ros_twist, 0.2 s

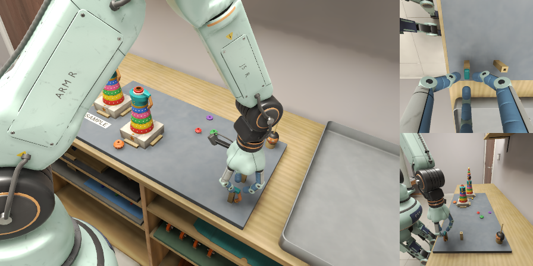R 353 -240 100, 0 0 -100, 86 -50 0, 26, tips 0 -21 146, 18 11 146, -18 10 146. Base. Camera -107 -354 678, 66 35 -67, 52 -85 7

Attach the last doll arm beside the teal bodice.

twist: {linear: {x: 0.005, y: -0.005, z: -0.059}, angular: {x: 0.00, y: 0.00, z: -0.03}}
gripper: {position: 0.026}
thumb: {thumb_x: 0.000, thumb_y: 0.000, thumb_z: 0.000}
index: {index_x: 0.000, index_y: 0.000, index_z: 0.000}
middle: {middle_x: 0.000, middle_y: 0.000, middle_z: 0.000}
cmd_vel: {linear: {x: 0.000, y: 0.000}, angular: {z: 0.00}}
